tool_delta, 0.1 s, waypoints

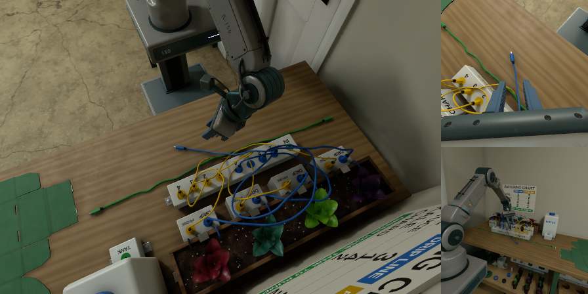R -29 569 312, -49 87 6, 29 10 95, 28. Camera 714, 0 91 42, 100 0 0

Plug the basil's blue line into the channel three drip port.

R504497538500514493500
